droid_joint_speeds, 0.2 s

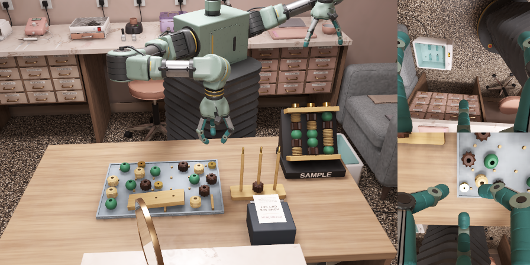R joints 113 63 -107 113 -114 108 -12, 435 -341 179, 1 0 -100, -90 -43 -1, 45, tips 0 -31 147, 26 15 146, -27 16 146. L joints 120 58 -81 118 -115 145 -80, 351 286 340, 0 0 -100, 0 -100 0, 142, tips 0 82 147, 71 -41 147, -71 -41 147. Torso joints 322. Base. Camera 1208 -1007 859, -66 52 -54, 62 78 -2

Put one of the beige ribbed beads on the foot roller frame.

[-0.37, 0.42, -0.08, 0.49, -0.24, -0.37, 0.23, 0.68, 0.000, 0.000, 0.000, 0.000, 0.000, 0.000, 0.000, 0.000, 0.000, 0.00, 0.00, 0.00, 0.00, 0.00, 0.00, 0.00, 0.00, 0.000, 0.000, 0.000, 0.000, 0.000, 0.000, 0.000, 0.000, 0.000, 0.000, 0.000, 0.000, 0.00]
